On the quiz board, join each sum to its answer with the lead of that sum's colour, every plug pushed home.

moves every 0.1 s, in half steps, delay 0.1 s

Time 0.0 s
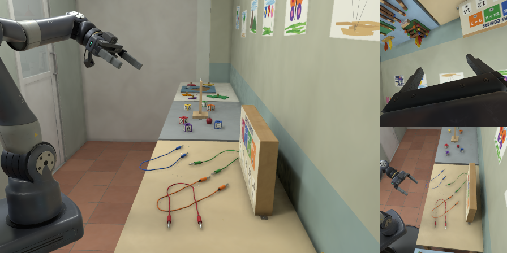C516 R458527500579550464534513593110e380501442

hold
B501502499
B504506497
R501500502 B508512494
B511519491
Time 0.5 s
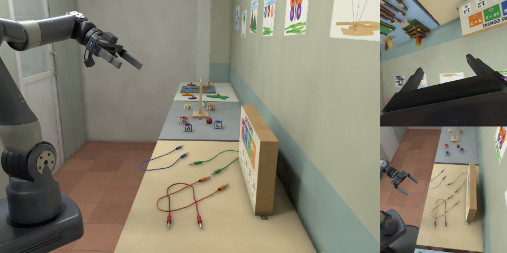C516 R458527501579550464534513593110e380501443

B515525488
B519530486
B522535483
B525540481
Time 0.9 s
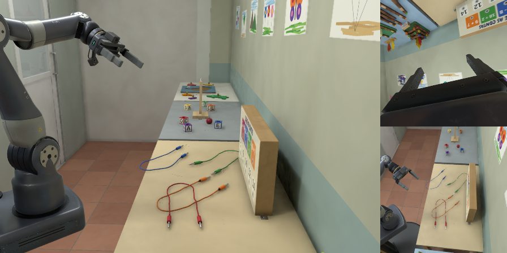C516 R457527512577550461538513592110e377501455

B528545478
B530548477
B533552475
B535554474
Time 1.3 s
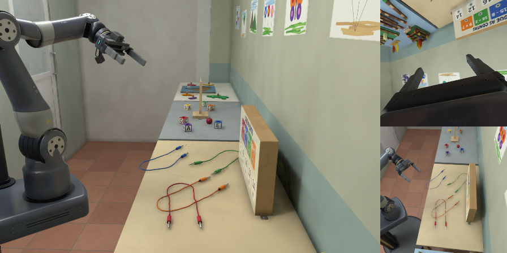C516 R457527529574550456544513589110e373501477

B536556472
B537558471
B538559471
B538559471
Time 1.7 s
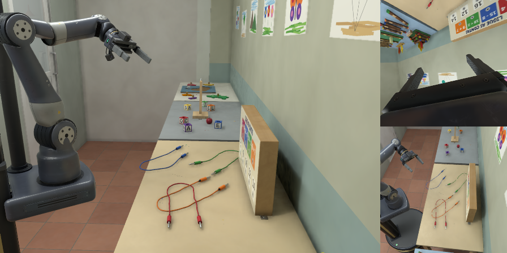C516 R458527552570550449552513585110e369501507

B538559471
B537559472
B536558472
B535556473
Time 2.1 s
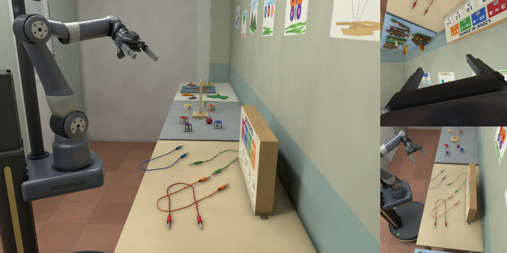C516 R461527576566550443559513580110e369501538

B534553474
B532549476
B530546477
B526542480
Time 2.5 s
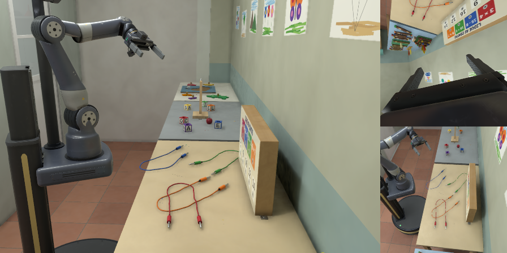C516 R465527596561550438565513575110e371501566

B523538482
B520532484
B517527487
B513521490
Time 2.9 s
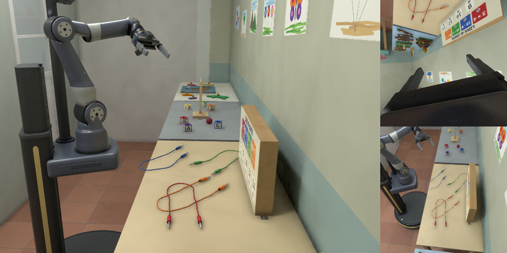C516 R469527609557550435569513571110e373501586

B509515493
B505509495
hold
hold
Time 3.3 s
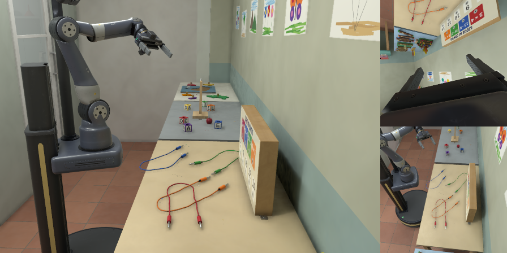C516 R471527614556550434570513570110e375501595

hold
hold
hold
R500504500
R500516500e500516500
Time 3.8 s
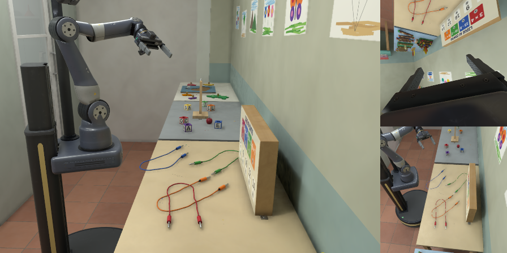C516 R471527614556550434570513570110e375501595

R502532499e500534500
R501544497e500542500
R501550497e500542500
R500546500e500540500
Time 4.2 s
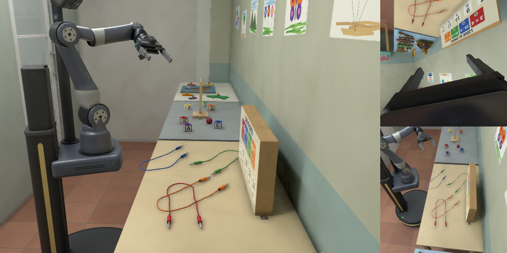C516 R471534614556550434570513570110e375507595

R500542500e500540500
R499538498e500540500
R501538497e500540500
R502538499e500540500
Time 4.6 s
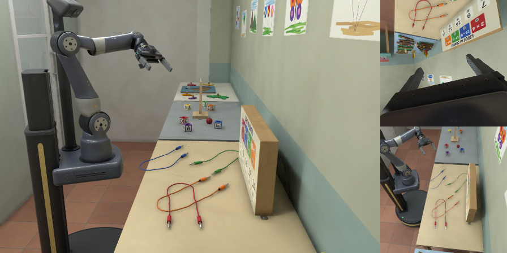C516 R470544614556550434570513570110e375516594

R500538500e500540500
R500528500e500540500
R502512499e500526500
hold
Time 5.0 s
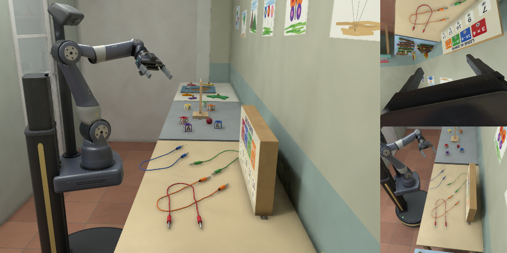C516 R470551614556550434570513570110e375525595

hold
R504508498503502503460
R510516498507506506460
R519526498513512509460
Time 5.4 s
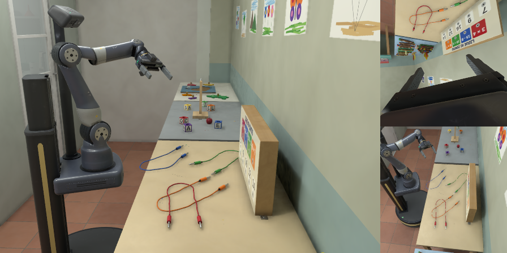C516 R471552614555551434571513570106e375526595

R528536498517518514460
R534542498522520514460
R538544496524522515460
R538546492526524514464
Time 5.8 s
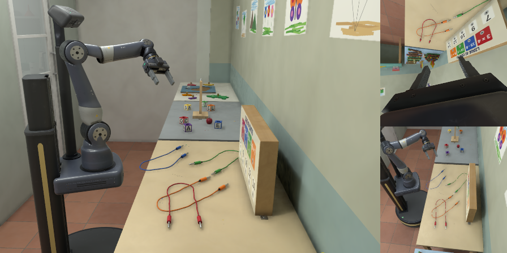C516 R477560613542564435577512562070e381523603

R538546492525524513500
R539544489527522512500
R541544488526522510500
R542544485526524508500
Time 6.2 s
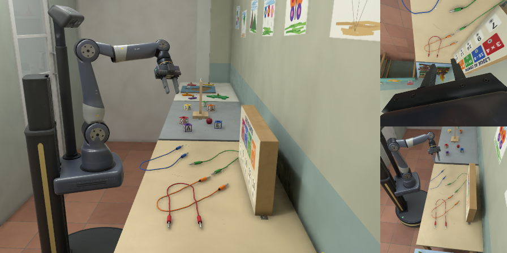C516 R485570611524579444587509549034e392522611

R540542482527524507500
R543544478529524506500
R544544476527524505500
R545542473526524504500
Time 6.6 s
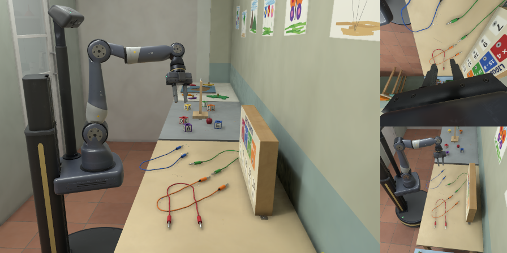C516 R494580607509591459594506534034e405523614

R546542470528524503500
R546542466529524502500
R545542464529526500500
R544542460528526498500
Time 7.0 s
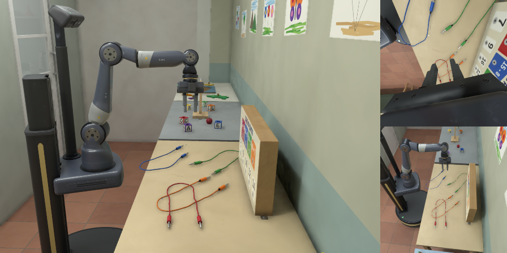C516 R505589600500598478599503517034e419526612

R544544456526524499500
R543544450528524498500
R540544449527524497500
R539544445526524495500
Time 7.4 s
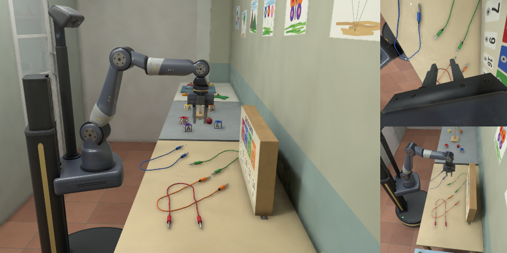C516 R515599591499600500600501497034e432531605

R538548439526526495500
R536548435525526493500
R533550432525526491500
R530550430525526491500
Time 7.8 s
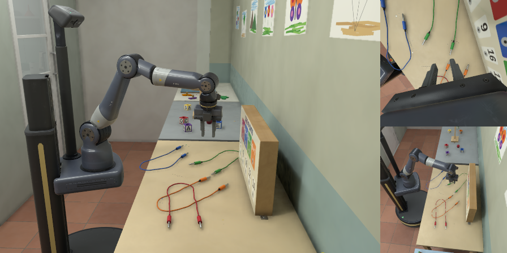C516 R523610577505598520598500478034e441538595

R527552424525526491500
R522554422524526489500
R518556419523528487500
R512558420521528488500
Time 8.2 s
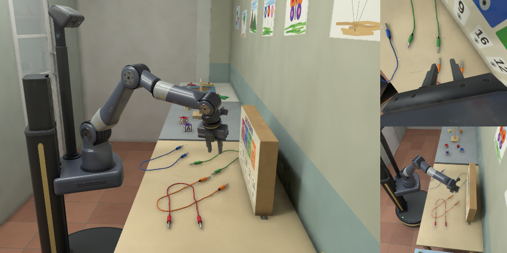C516 R529622560517592536591499459034e448547581

R509558419519528489500
R504554426517524490500
R501546438513520490500
R498528461508514494500
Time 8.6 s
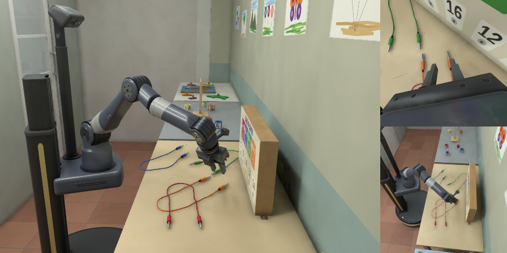C516 R531635543532584544581500441034e450557567

R498514481503508497500
R498504495
R497500499
R498498501500500500500
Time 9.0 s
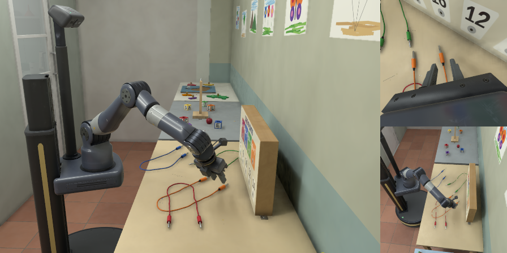C516 R531639537538581545576500435034e449560563

hold
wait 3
R499496503
hold
hold
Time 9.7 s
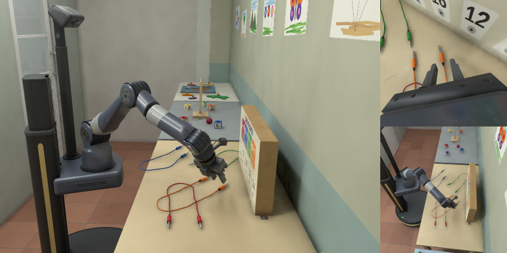C516 R531639537538581545576500435034e449560563

hold
R498506505
R500516511
R505530522500502500500
R510540526
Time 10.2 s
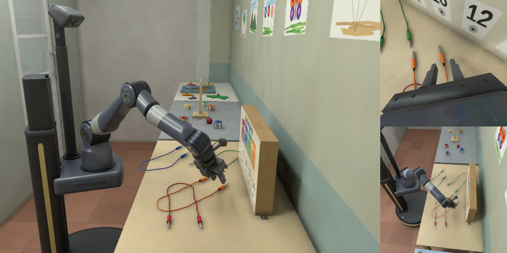C516 R531641538538581545576500435034e450560564

R511540524
R511534519
R507522515
R503512507
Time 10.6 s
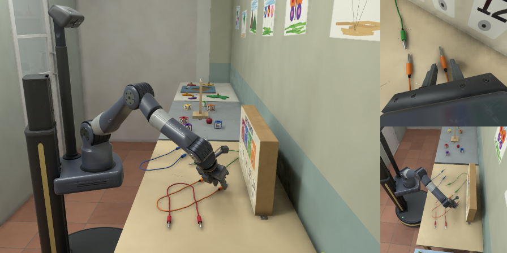C516 R534649543538581545576500435034e452562565

hold
hold
hold
R499498503
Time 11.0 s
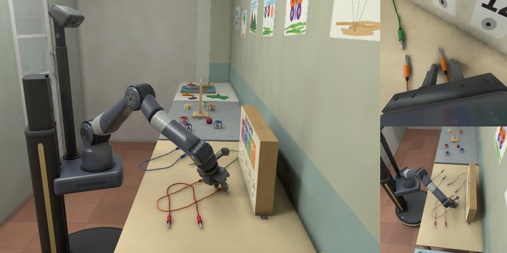C516 R534651544538581545576501435034e453563565

hold
hold
hold
R500498500499502498466
hold
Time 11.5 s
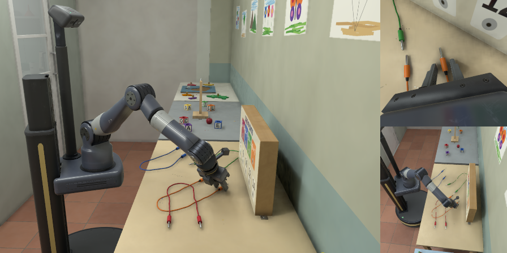C516 R534651544538581545576500435034e453563565

R498498501500500500500
hold
hold
hold
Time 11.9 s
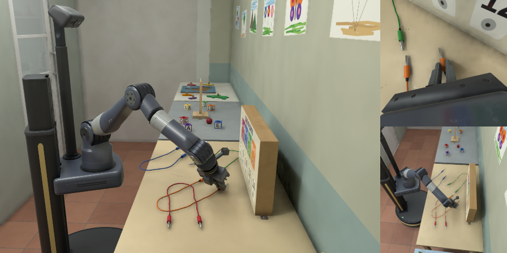C516 R535651544539581544575500434012e453563565

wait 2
R498488501500502500500
R498472501500506500500
R500450504500514500500
R500432509500524500500
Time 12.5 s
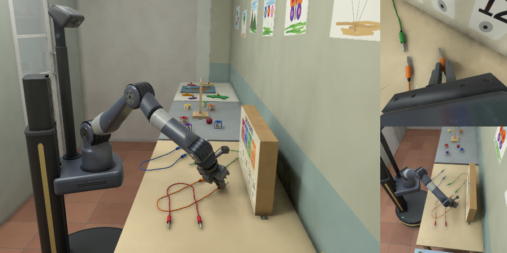C516 R535648544540581544574500433012e452561566

R500426515500530500500
R500432524500532500500
R501444530500534500500
R500458535500534500500
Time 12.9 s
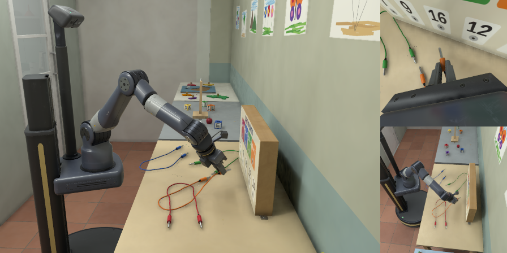C516 R535634547548581534558500418012e445549573

R499476538500534500500
R501490537500534500500
R506502537500534500500
R511516534500534500500
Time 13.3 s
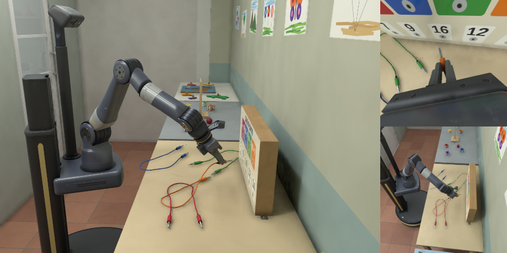C516 R535628555555581520534500406012e439540583

R517530527500536500500
R520536520500534500500
R525538513500528500500
R527536505500524500500
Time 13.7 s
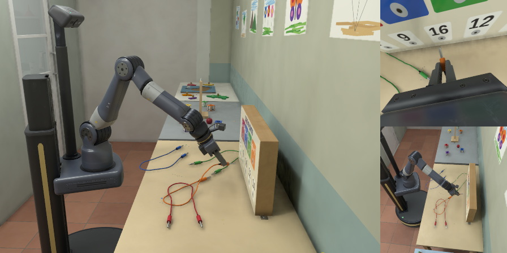C516 R539634561559581505508501400012e440539589

R521526502500516500500
R511514500500508500500
hold
R500500500
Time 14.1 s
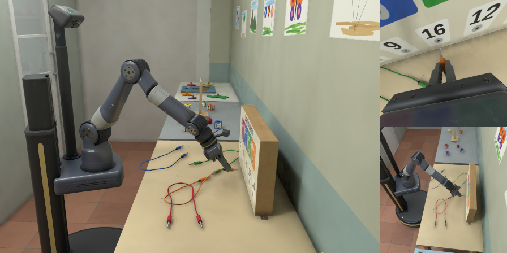C516 R544640562559581498496501400012e445542590

hold
hold
hold
R506498499
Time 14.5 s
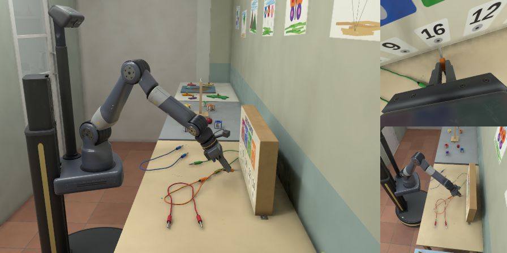C516 R544640562559581498496501400012e446542590

R513498499
R513500499
R511498500
R512498501
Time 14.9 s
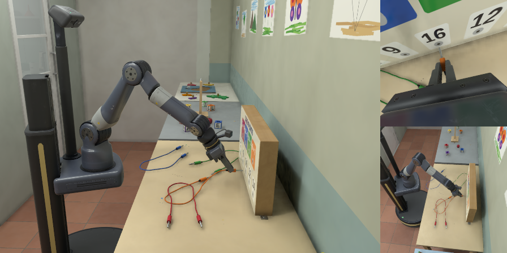C516 R546640561559581498496501400012e447543590

R513498501
R513498501
R513498499
hold
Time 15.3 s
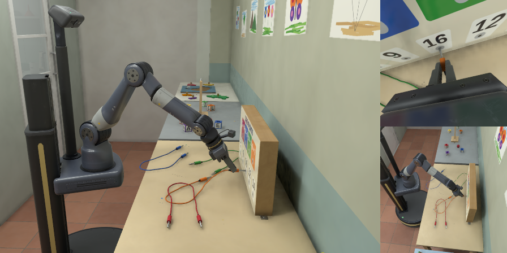C516 R549640561559581498496501400012e449545590

R503498501
hold
hold
hold
R511498500
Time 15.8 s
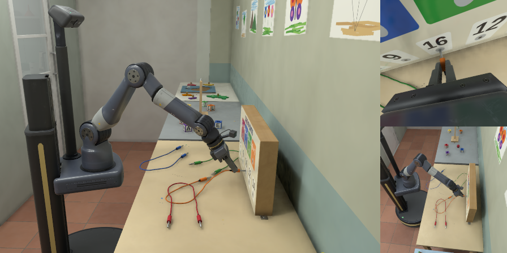C516 R550640561559581498495501400012e450545590

R522500499
R526500499
R526498499
R526498499
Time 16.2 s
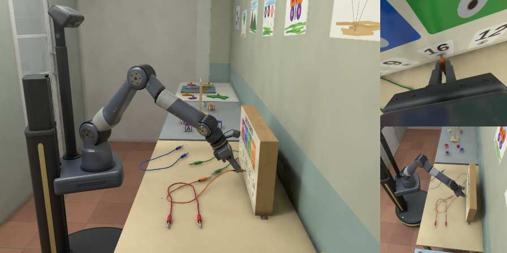C516 R554640561558581498496501400012e452547589

R530500499
R530500499
R526498499
R526498499
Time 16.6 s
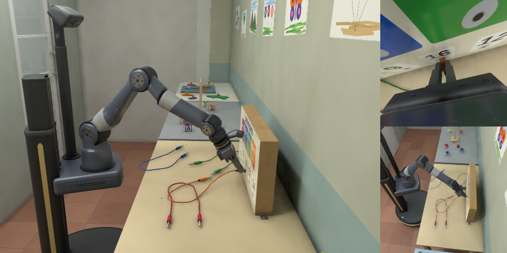C516 R556640561557582498496501400012e454550589

hold
R515498500
R504498500
R497498499
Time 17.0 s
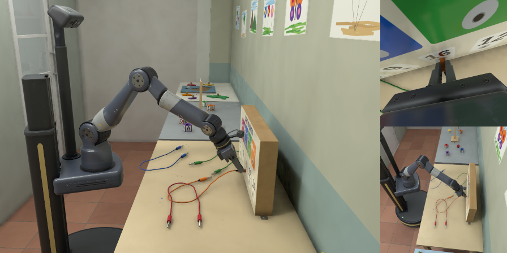C516 R556640561557582498496501400012e454550589

R491498500
R491498500499502498500
hold
hold
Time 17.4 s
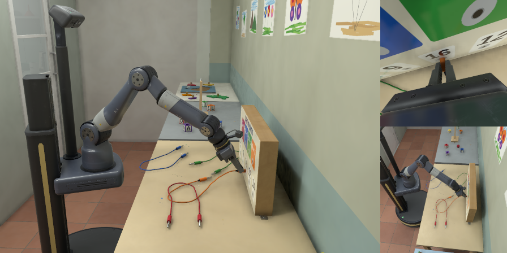C516 R556640561559581497495500400012e453548589

hold
hold
R497498499500500500500
hold
hold
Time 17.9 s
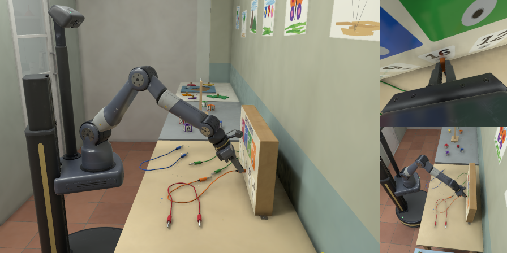C516 R556640561559581497495500400012e453548589

R496498500
R498498501
hold
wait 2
R497498499500500500522
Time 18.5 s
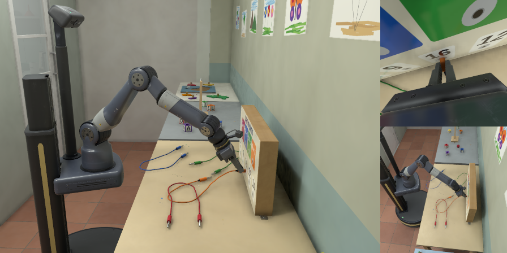C516 R556640561559581497495500400012e453549589

hold
hold
hold
hold
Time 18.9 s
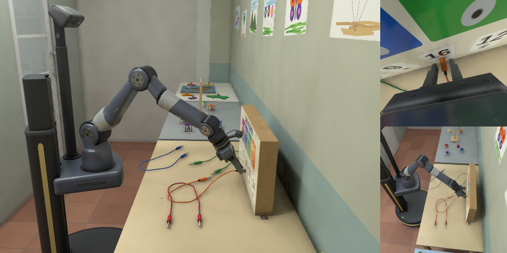C516 R556640561559581497495500400034e453549589

hold
R498496501
R488490499500504500500
R480482496500510500500
R475476489500520500500
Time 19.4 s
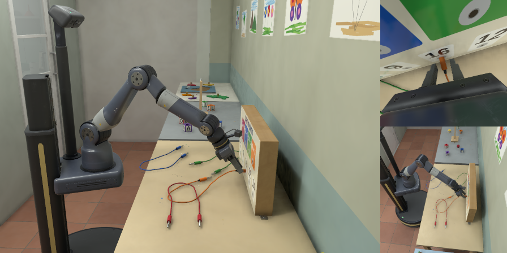C516 R555639561559581496493500400034e453548589

R472474482500528500500
R467474471500532500500
R462478460500534500500
R460486450500536500500
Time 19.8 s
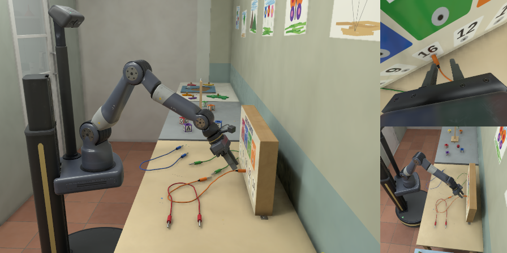C516 R549634556557581484472501404034e447543592

R458490442498536501500
R457496434498536501500
R454500428500536500500
R454502422500538500500
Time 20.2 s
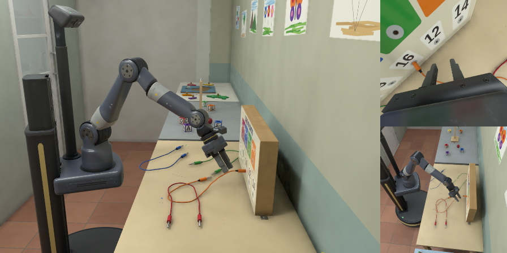C516 R539632542550581469447500415034e443540591

R455504420500536500500
R454506418499536498500
R451508417499536498500
R452512419500536500500
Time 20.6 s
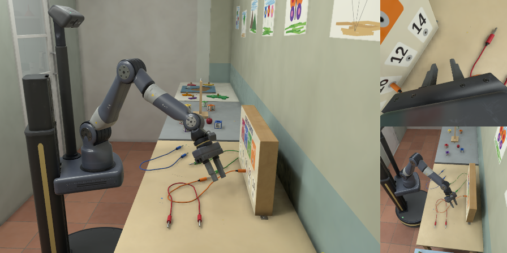C516 R529634524540581457426501433034e442541586

R456514421498536501500
R460512426498536501500
R460512430500536500500
R463514438500536500500
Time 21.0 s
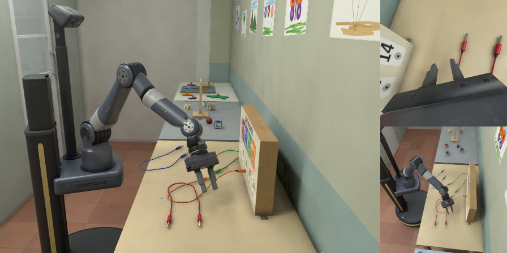C516 R520637507527581448410501455034e443544580

R468516444498536501500
R474518452497536499500
R476518462499534498500
R483518473500532500500
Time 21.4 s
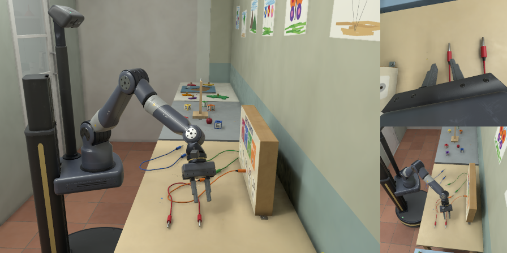C516 R513641495512581442402501481034e446549574

R491516484498526501500
R495512494498516501500
R497506497500506500500
R497502499500502500500
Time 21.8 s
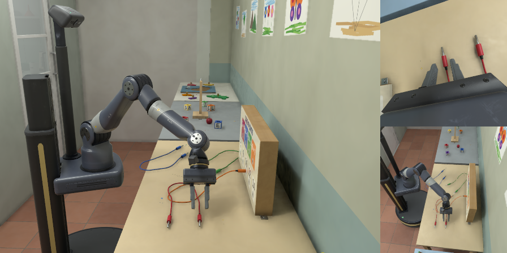C516 R511644492502581441400500498034e450555571

hold
hold
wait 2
R499504498500502500500
R499514492500504500500
